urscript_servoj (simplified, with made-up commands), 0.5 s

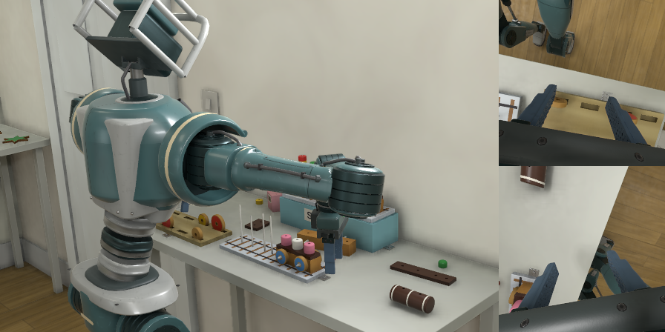R joints 86 76 -100 134 -101 80 -66, 311 -283 113, 0 0 -100, -82 -58 0, 70. L joints 69 78 -84 134 90 -89 -119, 251 284 112, -26 -3 -96, -10 100 -1, 70. Torso joints 430. Base. Camera -651 -1330 762, 56 78 -29, 80 -60 -6
right: servoj([1.4953, 1.3306, -1.7502, 2.3426, -1.7618, 1.4036, -1.1580])
right: rq_move(93)
left: servoj([1.2039, 1.3666, -1.4703, 2.3450, 1.5771, -1.5609, -2.0726])
left: rq_move(92)
set_torso([0.430])
set_base([0.000, 0.000, 0.0000])

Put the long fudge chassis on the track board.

right: servoj([1.4957, 1.3313, -1.7500, 2.3444, -1.7622, 1.4040, -1.1569])
left: servoj([1.2040, 1.3677, -1.4703, 2.3464, 1.5770, -1.5608, -2.0717])
set_base([0.015, -0.001, 0.1528])
